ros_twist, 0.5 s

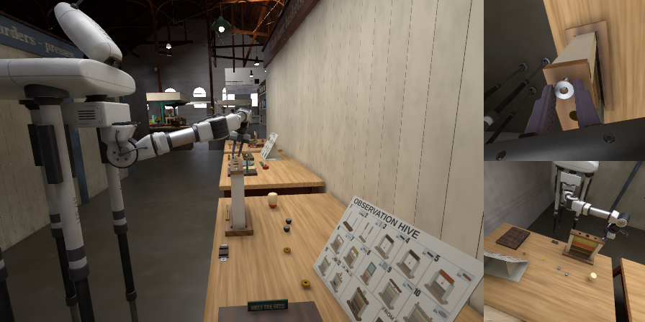R 654 447 337, -24 -1 -97, 97 0 -24, 23. Base. Camera 635 -913 560, 4 98 -19, 100 -4 -3

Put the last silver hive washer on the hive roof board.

twist: {linear: {x: -0.001, y: 0.000, z: -0.010}, angular: {x: 0.00, y: 0.00, z: 0.00}}
gripper: {position: 0.000}
cmd_vel: {linear: {x: 0.000, y: 0.000}, angular: {z: 0.000}}
